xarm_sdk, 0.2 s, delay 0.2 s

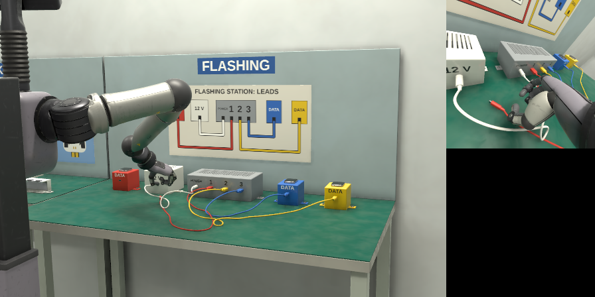R 529 -146 58, 36 25 -90, 57 -82 0, 10, tips 15 23 91, 15 56 91, 5 36 63, -8 34 55. Base. Camera -1023 -1010 452, 91 38 -15, 38 -93 -2
arm.set_servo_cartesian([529.2, -146.5, 58.4, -180.0, -25.7, 34.5])
arm.set_gripper_position(109)
arm.move_thumb(14.7, 23.0, 90.9)
arm.move_index(14.8, 55.6, 91.3)
arm.move_middle(5.2, 36.2, 62.7)
arm.move_ring(-8.3, 33.6, 55.0)
base.move(0.0, 0.0, 0.0)

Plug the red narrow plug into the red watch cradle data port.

arm.set_servo_cartesian([534.7, -139.0, 41.9, -179.9, -25.7, 37.2])
arm.set_gripper_position(110)
arm.move_thumb(14.7, 22.9, 90.9)
arm.move_index(14.7, 55.6, 91.7)
arm.move_middle(5.2, 36.2, 62.5)
arm.move_ring(-8.3, 33.6, 55.1)
base.move(0.1, 0.1, 0.0)
